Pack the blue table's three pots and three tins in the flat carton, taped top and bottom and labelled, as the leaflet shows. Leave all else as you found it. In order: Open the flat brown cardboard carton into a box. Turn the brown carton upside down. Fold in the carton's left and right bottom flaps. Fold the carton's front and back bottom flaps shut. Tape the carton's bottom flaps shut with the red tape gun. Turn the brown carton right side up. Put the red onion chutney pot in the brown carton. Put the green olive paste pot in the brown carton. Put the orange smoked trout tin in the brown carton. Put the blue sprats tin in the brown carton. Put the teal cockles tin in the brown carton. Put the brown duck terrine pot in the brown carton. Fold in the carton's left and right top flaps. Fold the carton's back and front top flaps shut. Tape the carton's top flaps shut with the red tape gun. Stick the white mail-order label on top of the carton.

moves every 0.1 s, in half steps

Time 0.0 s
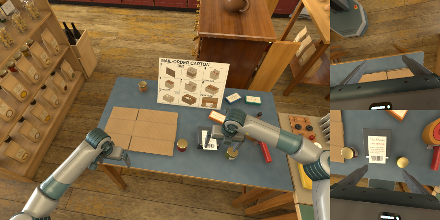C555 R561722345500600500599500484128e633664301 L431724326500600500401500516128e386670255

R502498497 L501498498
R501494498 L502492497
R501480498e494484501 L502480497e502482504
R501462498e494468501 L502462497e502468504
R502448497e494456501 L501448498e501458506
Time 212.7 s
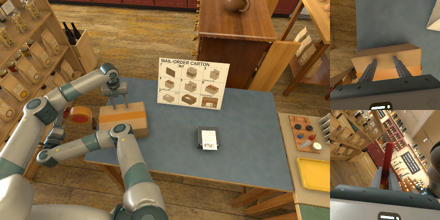C555 R355699391488502599567426510022e445691346 L426726412501600492599500514060e363660360

hold
R494486498502502487500 L499496497500500500460
R484474499504502476500 L498482499500500500460
R474464499506502466500 L490464510498500499460
R472462498507502461500 L478446521498500499480
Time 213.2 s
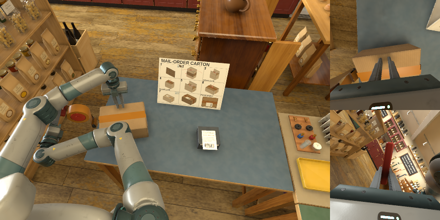C555 R353696392490502599558419508022e441687346 L426724413501600492599500514008e362659360

R483470496507500461500 L466440535
R503484499505500465500e498464511 L455442545502502501500
R538494504504500473500e533476522 L449454540
R574500509502500482500e561484532 L447464529
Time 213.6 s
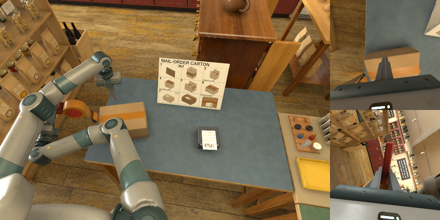C555 R351693392490501599541409505022e440680347 L419715420501600491599500513000e363652360

R605500513501500488500e590490539 L444472518
R622498515501500491500e610490541 L442476511
R637494518e626488539 L447480503
R646490519503502499500e641488535 L453484497
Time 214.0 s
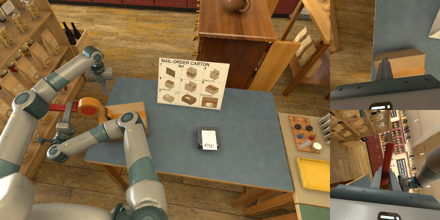C555 R369693394490502599534406505022e458678354 L409710424501600492599500513000e357650360

R651488520501502503500e646488527 L461490493
R654486519501502503500e650486517 L465492491
R653484517501502503500e653480509 L477494492
R652486514e657478500 L488496489
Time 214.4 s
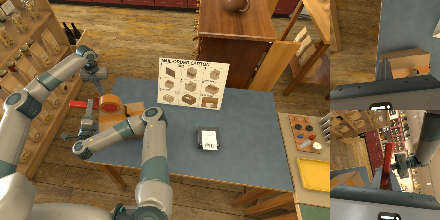C555 R400692398490502599536407505022e485676358 L401709423501600492599500513000e350649360

R652492511e655480489 L502496468
R651500508e655482477 L513496439
R647504508e652480468 L520494403503500499500
R643506507e650480457 L524494379504500501500e429510483
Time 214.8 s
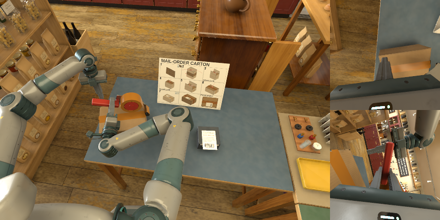C555 R427692400490502599537407505022e513672354 L402708414501600493599500513000e342651358

R640508508e645482446 L524494364504500501500e432508486
R638510507e641478438 L524494364503500499500
R640512508e639476427 L526496373
R641512509e637474416 L524496383500500500500
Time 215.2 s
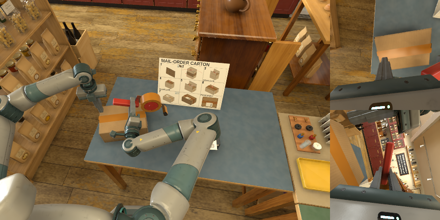C555 R452694402490502599538407505022e539669343 L407708391501600497599500513000e331652356

R644514508e633476404 L516498419
R647516508e623472397 L508498457
R647516508501502496500e613474390 L501498484
R646516509e603474386
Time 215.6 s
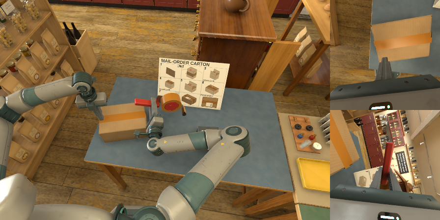C555 R479697403490501599537407505022e563664324 L409707381500600497599500513000e329652355

R644518508e589480386 L498500496500500500500
R645518507e576482387
R645518507e565486390
R644514505500504500500e555484397
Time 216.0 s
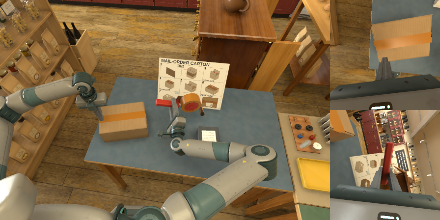C555 R505701405490501599537407505022e578661302 L409707381500600497599500513000e329652355

R634494499495514511500e542480413 L497498498
R622464491489526527500e534472424
R608434484486540542500e525468442
R595422477485546550500e519468455
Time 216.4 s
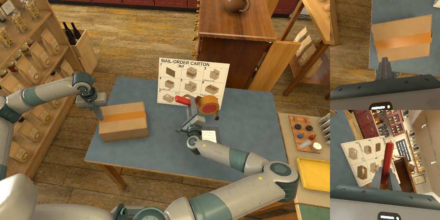C555 R529697404503507600552415504022e585656286 L409708381500600497599500513000e329652355

R590420471486552556500e511472469
R592428468490556558500e508474481
R591440465493560560500e504478491
R591452462497562561500e498476499
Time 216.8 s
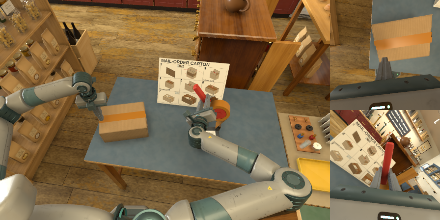C555 R546685399531521593579440487022e586651281 L409707381500600497599500513000e329652355

R589468461501562559500
R589480458502564557500
R587496457505566557500
R584506455508568556500
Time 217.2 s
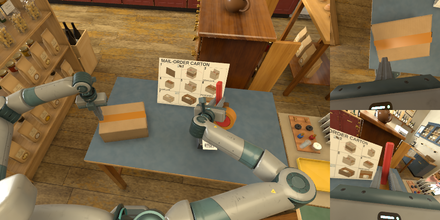C555 R563682392554537576584474453022e586649280 L409707381500600497599500513000e329652355

R581518456510568553500
R578528456511568551500
R575536457512566549500
R571542459514566548500
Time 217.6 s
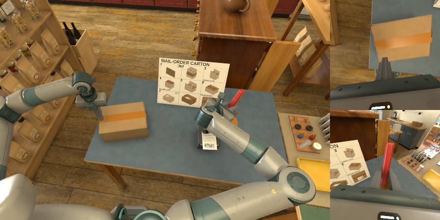C555 R578687384566553554561504421022e586648281 L409707381500600497599500513000e329652355

R571550459515566546500e500500500
R571556459516568547500e500498500
R572560457519570547500
R570564458519572547500
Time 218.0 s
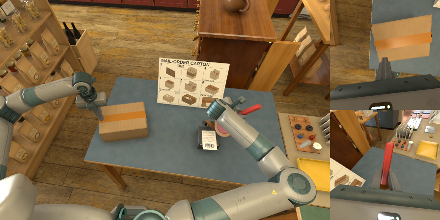C555 R592698377566568532518526405022e586649280 L409707381500600497599500513000e329652355

R568568457519574544500
R567568458519574544500
R566570460519572544500
R565572462520572545500
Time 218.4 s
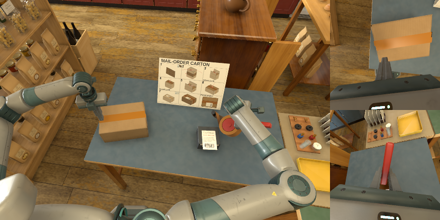C555 R605711370555583511465535413022e587651279 L409707381500600497599500513000e329652355

R564572463521574543500
R562574465520574542500
R564576466520574542500
R563576468520572542500
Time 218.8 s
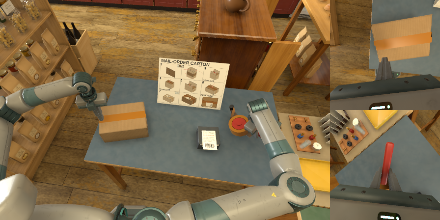C555 R617726364534594501422528445022e587653278 L409707381500600497599500513000e329652355

R562572469518570541500
R558570472516568540500
R550570476514560536500e490520544
R541570482513548528500
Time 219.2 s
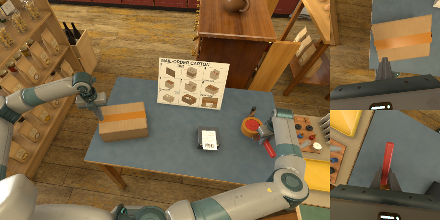C555 R628741358508600500401508486022e586656282 L409707381500600497599500513000e329652355

R527564489510530517500
R510558492
R501542496
R497526498
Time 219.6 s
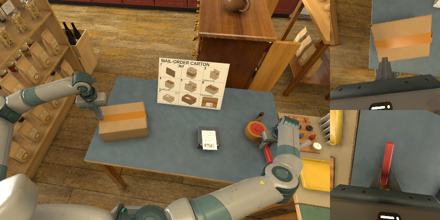C555 R631753357501600503400501500022e584661287 L409707381500600497599500513000e329652355

hold
R497500498502500501500
hold
R497498498
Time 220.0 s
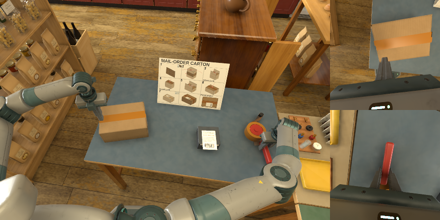C555 R631754357500600504400500500022e584661287 L409707381500600497599500513000e329652355

hold
R497494498501500498500
hold
hold
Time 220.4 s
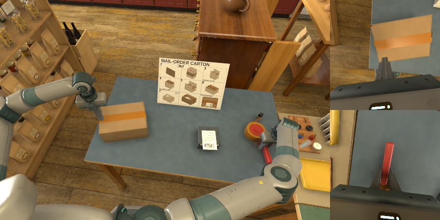C555 R631754357501600504400501500022e584661287 L409707381500600497599500513000e329652355

hold
R498498499500500500538
R497498498499500502500
hold
R497498498499498502500
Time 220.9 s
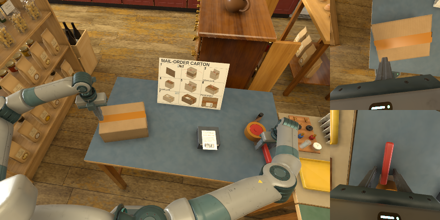C555 R631754357500600504400500500060e584662288 L409707381500600497599500513000e329652355

hold
R499482497
R498458496
R497432498501498498500
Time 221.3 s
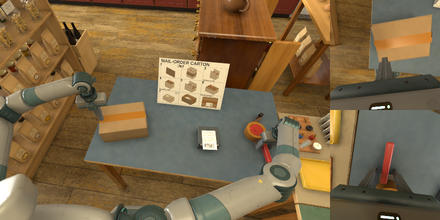C555 R631752358500600504400500499060e584661288 L409707381500600497599500513000e329652355

R495418497498496499500
R487426498494476494500
R476448500489452488500
R467468502482432483500
